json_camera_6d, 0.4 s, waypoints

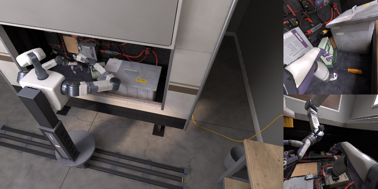R -634 -379 1789, -45 -45 77, -83 -11 -55, 53, tips 15 13 124, 24 81 125, 6 81 125, -10 40 66, -22 39 60. L -690 -254 1942, 31 75 58, -81 52 -25, 50, tips 15 -14 125, 23 -79 125, 7 -79 125, -10 -40 66, -21 -39 60. Base. Camera 1536, 2 -67 -74
{"right": {"position": [-0.634, -0.379, 1.789], "rotation": [-0.333, 0.887, 0.320, -0.829, -0.113, -0.548], "gripper": 0.053, "thumb": [0.015, 0.013, 0.124], "index": [0.024, 0.081, 0.125], "middle": [0.006, 0.081, 0.125], "ring": [-0.010, 0.040, 0.066], "little": [-0.022, 0.039, 0.060]}, "left": {"position": [-0.690, -0.254, 1.942], "rotation": [0.492, 0.400, -0.773, -0.815, 0.524, -0.247], "gripper": 0.050, "thumb": [0.015, -0.014, 0.125], "index": [0.023, -0.079, 0.125], "middle": [0.007, -0.079, 0.125], "ring": [-0.010, -0.040, 0.066], "little": [-0.021, -0.039, 0.060]}, "base": [0.000, 0.000, 0.000]}

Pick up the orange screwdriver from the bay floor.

{"right": {"position": [-0.624, -0.366, 1.798], "rotation": [0.032, 0.827, 0.562, -0.867, 0.303, -0.396], "gripper": 0.053, "thumb": [0.015, 0.013, 0.124], "index": [0.024, 0.081, 0.125], "middle": [0.006, 0.081, 0.125], "ring": [-0.010, 0.040, 0.066], "little": [-0.021, 0.039, 0.060]}, "left": {"position": [-0.619, -0.166, 1.988], "rotation": [0.165, 0.561, -0.811, -0.984, 0.145, -0.099], "gripper": 0.050, "thumb": [0.015, -0.014, 0.125], "index": [0.023, -0.080, 0.125], "middle": [0.007, -0.080, 0.125], "ring": [-0.010, -0.040, 0.066], "little": [-0.021, -0.039, 0.060]}, "base": [0.000, 0.000, 0.000]}
